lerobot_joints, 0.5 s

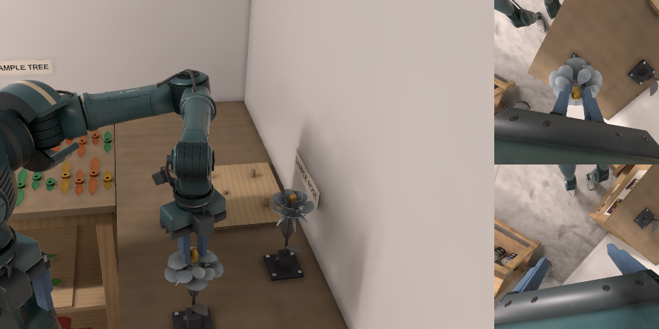R joints 127 41 -99 107 -59 97 -114, 387 -153 1241, 0 0 -100, 0 100 0, 110. L joints 99 50 -90 110 -83 94 -147, 431 208 1110, 1 1 -100, 44 90 1, 25. Torso joints 483. Base. Camera 825 -409 1800, -36 75 -55, 88 47 6
{"right_j1.pos": 126.6, "right_j2.pos": 40.9, "right_j3.pos": -98.8, "right_j4.pos": 107.0, "right_j5.pos": -59.2, "right_j6.pos": 96.9, "right_j7.pos": -114.1, "right_grip.pos": 100, "left_j1.pos": 99.4, "left_j2.pos": 50.1, "left_j3.pos": -90.5, "left_j4.pos": 109.6, "left_j5.pos": -82.9, "left_j6.pos": 94.4, "left_j7.pos": -146.7, "left_grip.pos": 22, "t1.pos": 483.0, "forward.pos": 0.0, "left.pos": 0.0, "turn_left.pos": 0.0}

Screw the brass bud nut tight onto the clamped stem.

{"right_j1.pos": 126.6, "right_j2.pos": 40.9, "right_j3.pos": -98.8, "right_j4.pos": 107.1, "right_j5.pos": -59.3, "right_j6.pos": 96.8, "right_j7.pos": -114.1, "right_grip.pos": 100, "left_j1.pos": 100.1, "left_j2.pos": 49.7, "left_j3.pos": -91.5, "left_j4.pos": 108.9, "left_j5.pos": -82.0, "left_j6.pos": 94.3, "left_j7.pos": -83.4, "left_grip.pos": 22, "t1.pos": 483.8, "forward.pos": 0.0, "left.pos": -0.1, "turn_left.pos": 0.0}
